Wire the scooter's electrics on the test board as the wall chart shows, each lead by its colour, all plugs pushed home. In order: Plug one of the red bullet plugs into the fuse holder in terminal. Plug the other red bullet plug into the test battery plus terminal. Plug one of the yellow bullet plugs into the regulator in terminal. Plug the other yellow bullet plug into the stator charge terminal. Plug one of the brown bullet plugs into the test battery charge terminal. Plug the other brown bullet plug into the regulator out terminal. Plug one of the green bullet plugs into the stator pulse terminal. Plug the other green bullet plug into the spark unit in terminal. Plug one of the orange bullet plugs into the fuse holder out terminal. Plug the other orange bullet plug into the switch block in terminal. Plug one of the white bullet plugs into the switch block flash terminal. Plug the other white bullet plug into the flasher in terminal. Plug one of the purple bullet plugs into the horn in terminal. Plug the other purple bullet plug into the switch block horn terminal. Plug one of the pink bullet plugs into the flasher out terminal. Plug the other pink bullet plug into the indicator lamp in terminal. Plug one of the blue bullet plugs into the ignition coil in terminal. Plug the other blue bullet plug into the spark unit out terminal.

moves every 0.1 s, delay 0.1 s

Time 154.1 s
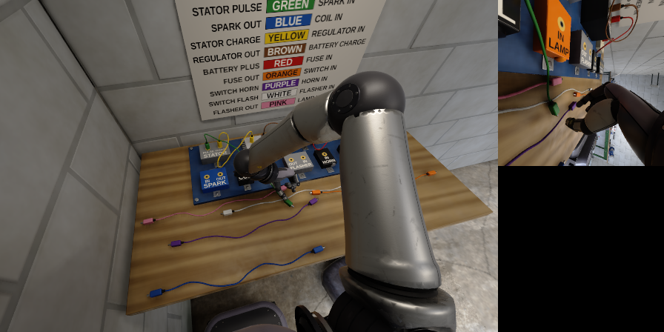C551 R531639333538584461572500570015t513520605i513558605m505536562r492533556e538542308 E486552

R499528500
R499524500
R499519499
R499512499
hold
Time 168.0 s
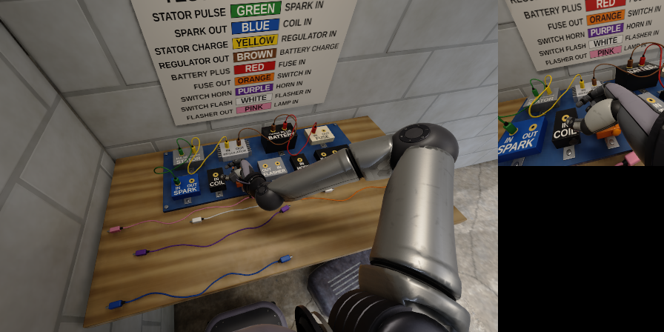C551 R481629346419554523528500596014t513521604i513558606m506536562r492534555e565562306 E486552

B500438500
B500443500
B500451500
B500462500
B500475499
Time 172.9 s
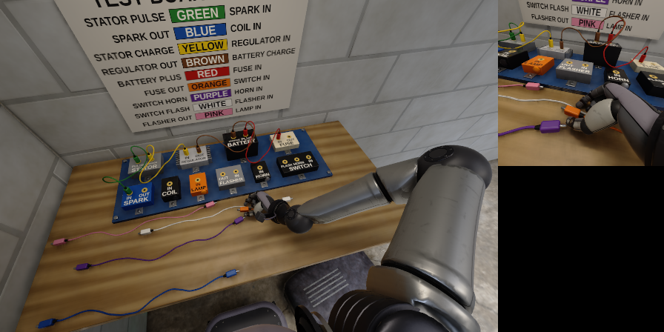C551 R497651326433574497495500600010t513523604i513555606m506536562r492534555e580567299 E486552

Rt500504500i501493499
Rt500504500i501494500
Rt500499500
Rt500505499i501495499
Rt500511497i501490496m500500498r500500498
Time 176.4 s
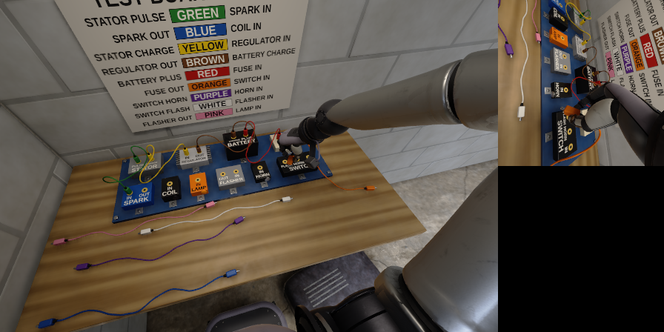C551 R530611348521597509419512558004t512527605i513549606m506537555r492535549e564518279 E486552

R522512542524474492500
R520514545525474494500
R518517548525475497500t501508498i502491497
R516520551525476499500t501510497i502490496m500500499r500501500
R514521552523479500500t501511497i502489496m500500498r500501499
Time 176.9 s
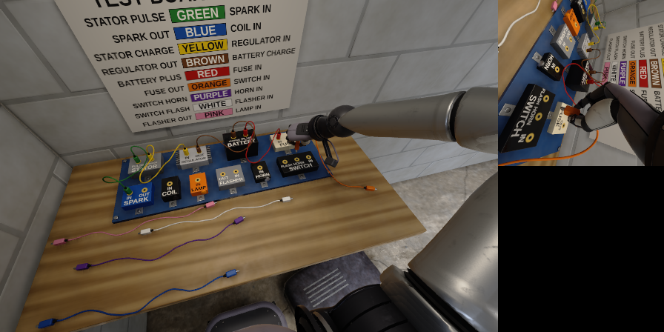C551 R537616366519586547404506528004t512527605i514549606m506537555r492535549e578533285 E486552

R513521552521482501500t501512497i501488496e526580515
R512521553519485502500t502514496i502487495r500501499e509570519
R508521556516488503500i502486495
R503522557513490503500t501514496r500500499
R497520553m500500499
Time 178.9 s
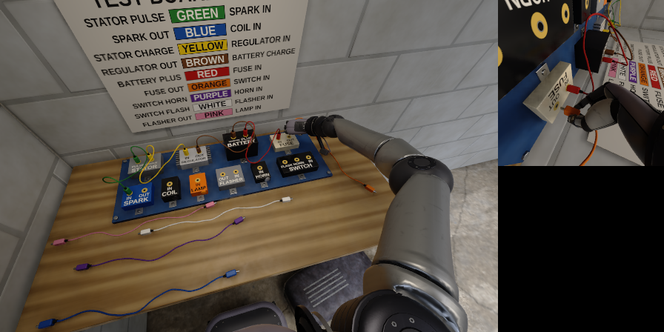C551 R539636401500567574400498502004t512526605i513549606m506537554r492535549e576578302 E486552

R499506499
R499505499
hold
Rt500508498i501492497m499500501
Rt501509498i502490497
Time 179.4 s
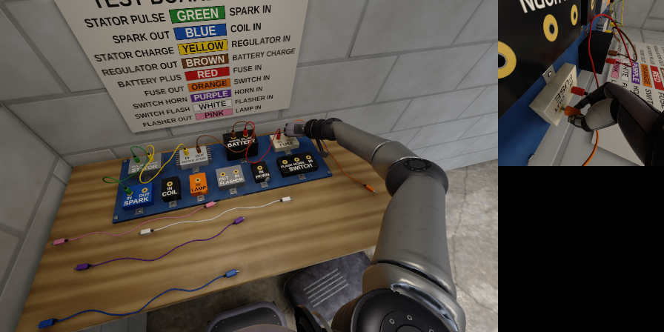C551 R539638401500567574400498502004t512527605i513549606m506537555r492535549e576580303 E486552

Rt501510497i502489496m500500499r500501499
Rt502511497i502488495
Rt502512497i502486495m500500498r500501499
R500501499500502500500t503518494i504481492m500500499
R500502499500507501500t504524490i505476488
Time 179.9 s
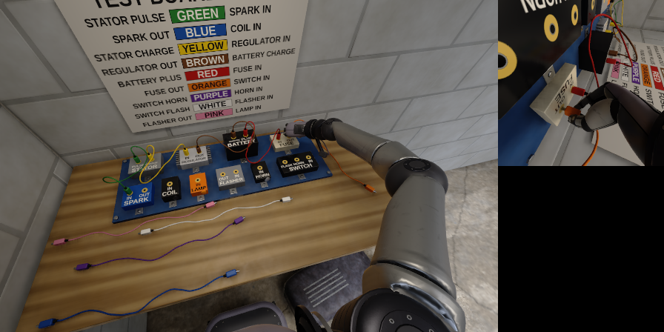C551 R539638401500567574400498502004t511527605i513548606m505538554r492536548e576580303 E486552

R500503500500507502500t504525490
R502504500500500503500i505476488r500500499
R503505500499490504500
R504506501499483504500
R504506500499482504500
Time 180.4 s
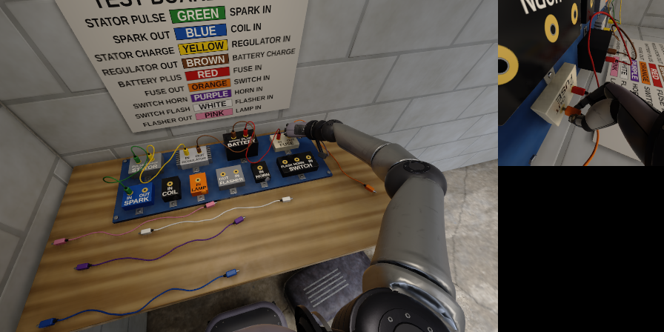C551 R540638402497567574400494502003t511528604i513548605m506538553r492536547e576581303 E486552

R503506500500487502500
hold
hold
hold
hold
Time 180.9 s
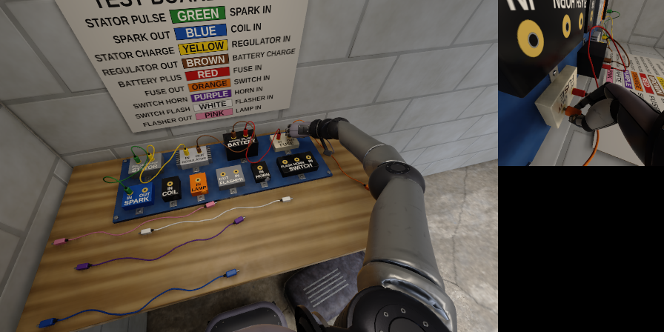C551 R540639402485566573401491488002t511528604i513548606m506538553r492536547e571585306 E486552

hold
R500506500499508500500t506526489i505474486m500500499
R498507499499516501500t507527488i506472485
R498508499499522502500t507528488
R499508499499522502500
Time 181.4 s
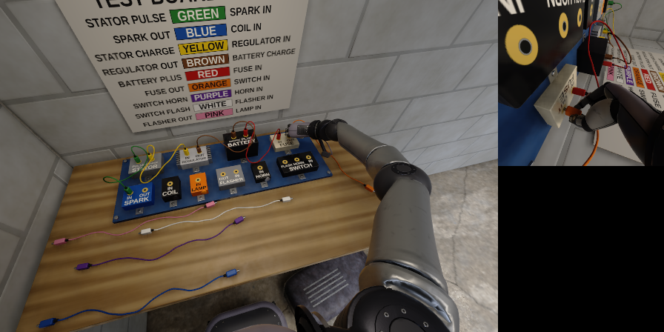C551 R540639402491566574401490497002t510528604i513548605m506538553r492536547e573584305 E486552

R501509499499510501500
R503509500499496500500
R503509500500484499500
R502508501499480498500
R500508500499490497500
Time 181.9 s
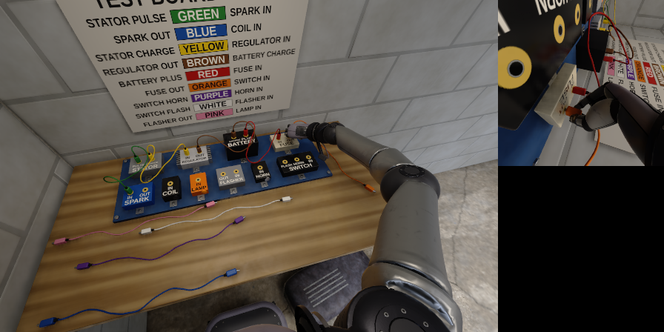C551 R540640402492566575401488500002t510529604i513548606m506538553r492536547e576584303 E486552

R498504500499503496500
R497499499500509492500
R497495499500508489500
R497494499500504490500
R498495499
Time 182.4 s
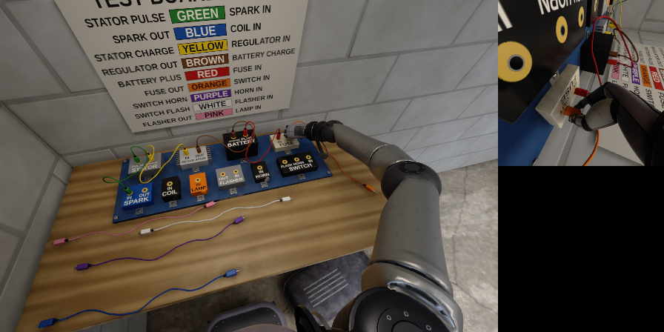C551 R539640401499567574400497501002t512528605i513548606m506538553r492536547e575582303 E486552

R500500499500500501500t505521492i504479490
R501504499500500506500t505523491i505477489
R501505499t504526489i505475487
Rt504519493i504481492
Rt504520492i504479490
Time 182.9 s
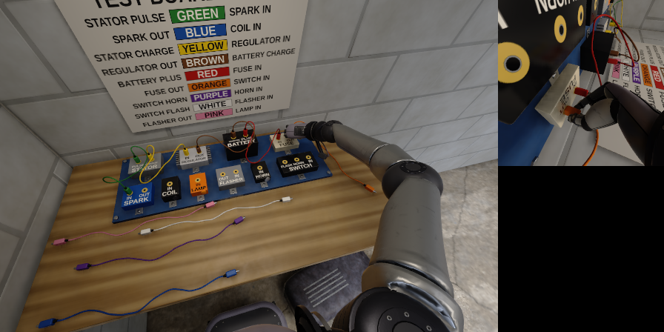C551 R539640402498567574400495502003t512528605i513548606m506538553r492536547e575582303 E486552

R500504500t506523491i505477489
Rt506526489i506474487
Rt506528487i506472484
Rt504522492i504478490
Rt501508498i501492497
Rt500499500i500501500
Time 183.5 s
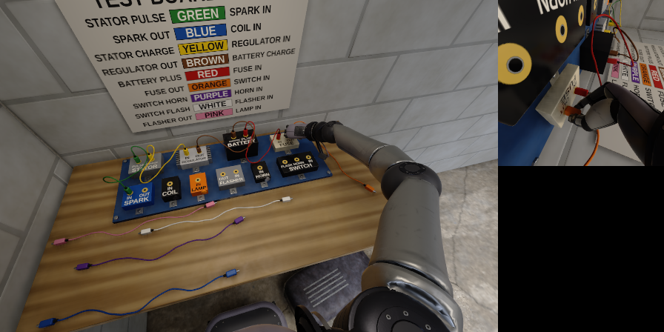C551 R540640402497567574400494502003t512528605i513548606m506538552r492536547e575582303 E486552

Rt501498500i500502500
Rt501497500i500503500
Rt501496500i500503500
Rt500494500i499508499m500499504r500499504
Rm500499503
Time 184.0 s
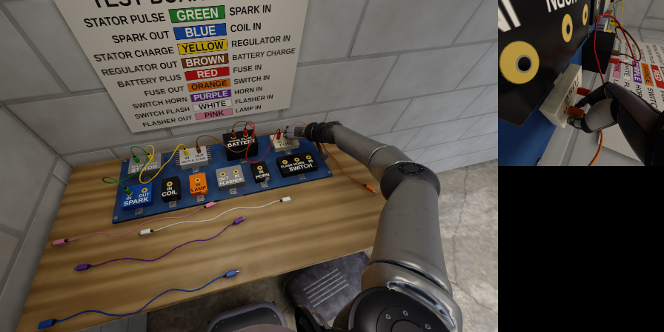C551 R540641401498567574400494502009t512523605i513553606m506537553r492536547e575583303 E486552

Rt501498500i500504500m500499506r500499504
Rt501500500i500501500m500500505r500499504
Rm500500505r500499504
R499496499500500498500m500501503r500499503
R499492497500500496500m500500502
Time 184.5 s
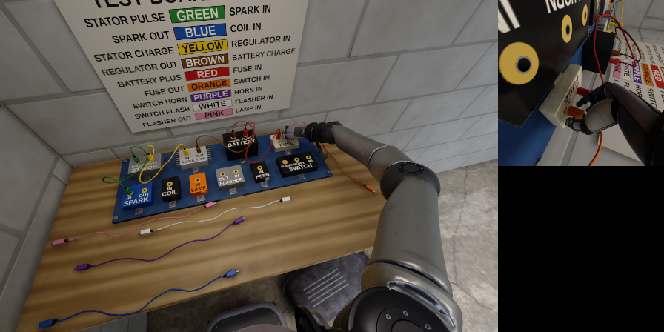C551 R540641401498567574400495502014t513521605i513559605m506536560r492534554e575583303 E486552

R501481490r500500501
R505470481500501498500
R514463470500506499500
R522462462499511499500
R524469462499517500500
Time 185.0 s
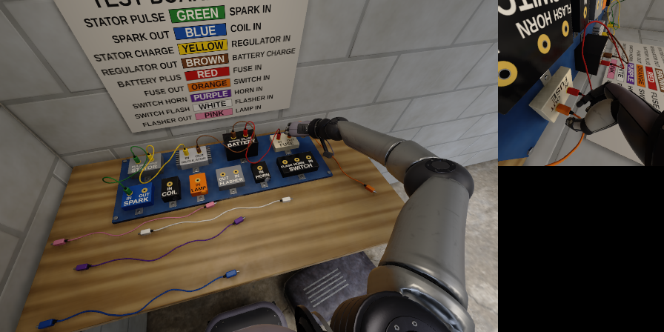C551 R542633396502567574400498505014t513521605i513559605m506536562r492534555e581576299 E486552

R521478466499520501500
R518485471498523501500
R519489474498526501500
R525490475498529501500
R532491474498532501500
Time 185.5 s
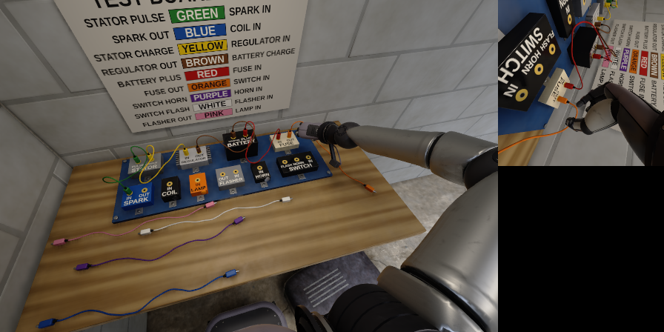C551 R550625384522569569405498532014t513521605i513559605m506536562r492534555e588558289 E486552

R537492473498535500500e460438500
R538494473498536500500e454445504
R537496474498537500500e451455506
R536498475498537500500e452465508
R535500475498538500500e453474510
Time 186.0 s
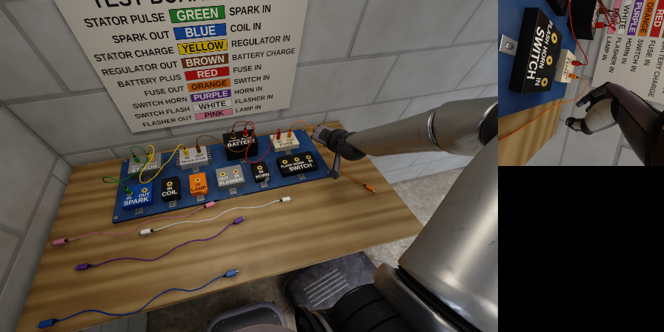C551 R564623373548571551429498570014t513521605i513559605m506536562r492534555e575535289 E486552

R534502476498537500500
R532503477498537500500
R531505478498537501500
R530506479499537501500
R530508480499537502500e463504516
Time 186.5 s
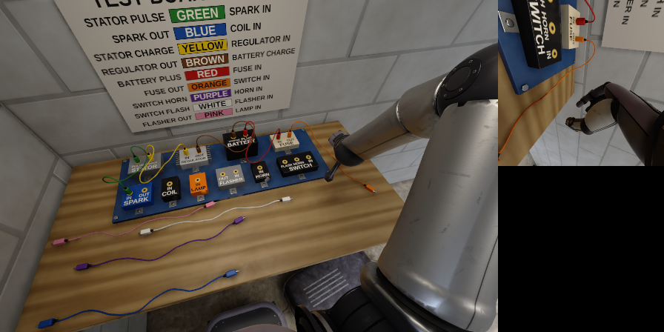C551 R578624364565573521471499596014t513521605i513559605m506536562r492534555e559527293 E486552

R530509481499536502500e466508517
R530510481499536502500e469512518
R530511481499536502500e472516518
R529512482500536501500e479519518
R528513484500536501500e490521517
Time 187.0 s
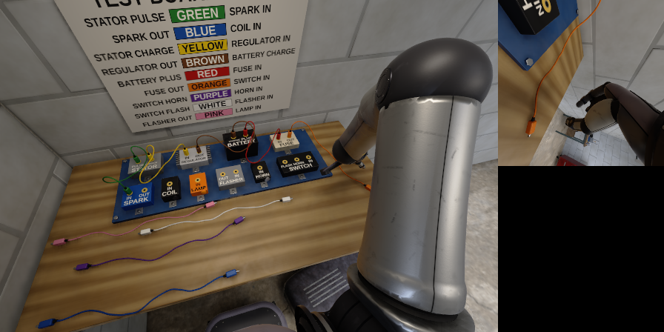C551 R591628355565575488519500598014t513521605i513559605m506536562r492534555e546530299 E486552

R527515485501537502500
R525517485501536502500
R522522486501533502500
R518524488500528502500
R511520492500520501500
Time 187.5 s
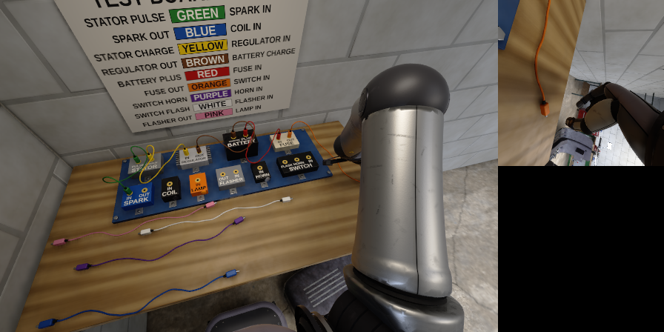C551 R601634349552576461561499579014t513521605i513559605m506536562r492534555e546538305 E486552

R506513495
hold
hold
hold
hold
R500510499
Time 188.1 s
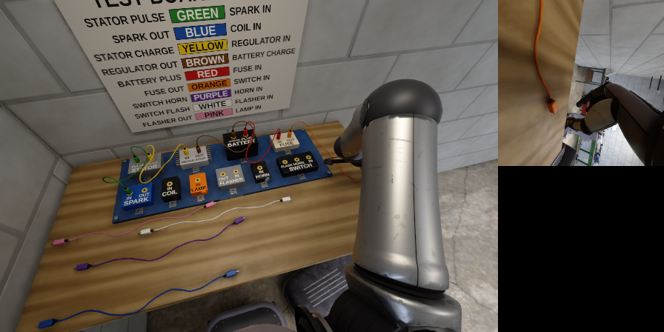C551 R603639347545576454571500570014t513521605i513559605m506536562r492534555e550545308 E486552

R500521499500501500500
R500528499
R500528499
R499524499
R499519499
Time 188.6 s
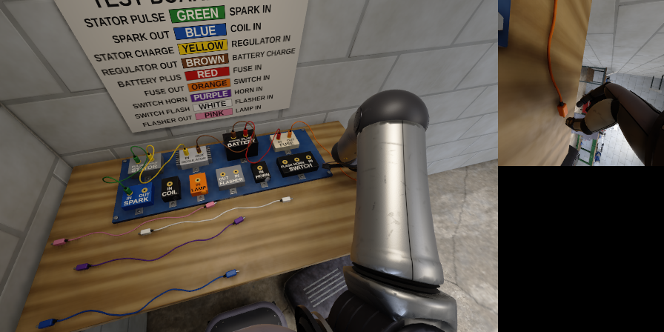C551 R603646347545576453572500569014t513521605i513559605m506536562r492534555e550550310 E486552

R499512499
hold
hold
hold
hold
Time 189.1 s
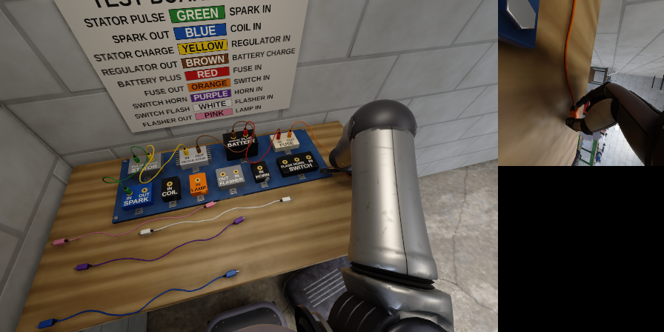C551 R603651347545576454572500569014t512521605i513559605m506536562r492534555e550555311 E486552

Rt500506500i500496500
hold
Rt500506500i500496500
Rt500506500i500495500
Rt500505500
Rt501506500i501495500
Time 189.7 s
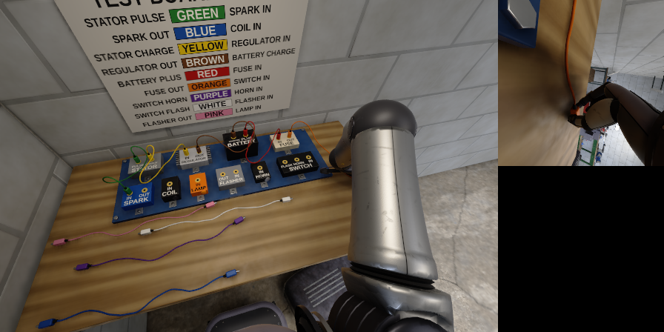C551 R603651347545576454572500569004t512528605i513553605m506536562r492534555e550555311 E486552

Rt501503499i501497499
Rt501508497i501492497m500500499r500500499
Rt501509496i501490496m500500497r500500497
Rt501506498i501494499
R499496499i501495499m500500497r500500498
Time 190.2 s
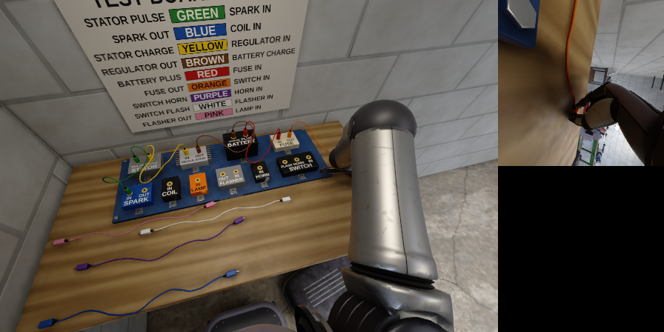C551 R603651347545576454572500569002t512529604i513551605m506536560r492534553e550555311 E486552

R499490499m500500497r500500498e497493498
R500482499r500500498
R499473500
R499473499
R499480499m500501499r500501499
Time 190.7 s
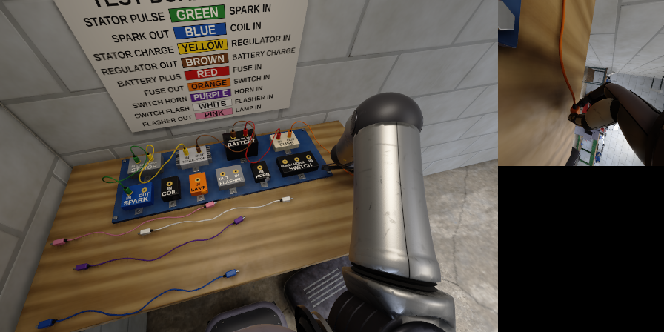C551 R603646347545577454572500569003t512529604i513552605m506536557r492534551e550551310 E486552

hold
hold
hold
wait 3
R495492501508501507500
R491486504515503514500
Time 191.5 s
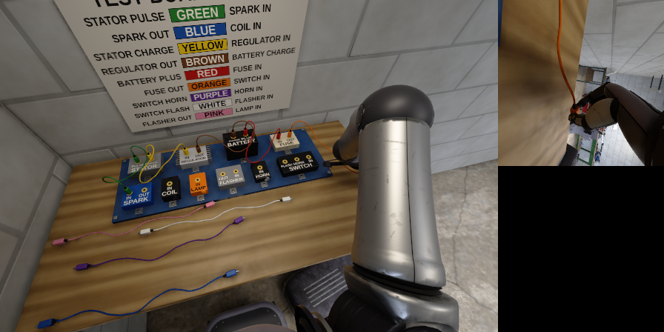C551 R603642347545576454572500569003t512529604i513552605m506537556r492535550e550547309 E486552

R484480507522505520500
R478478510524505522500e512465478
R471477513526506522500e508468478
R467478515526506522500e503471480
R464479517527506522500
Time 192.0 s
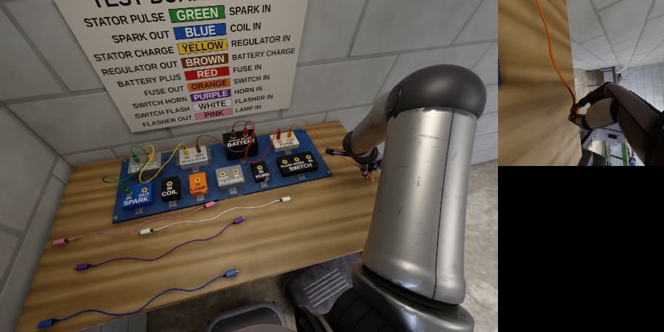C551 R596637351523594474576500566003t512529604i513552605m506537556r492535550e554536302 E486552

R464480518527505521500
R462481518527505521500
R461483517527506521500e513486483
R460485517527506521500e541495477
R460487518528506521500e562506474
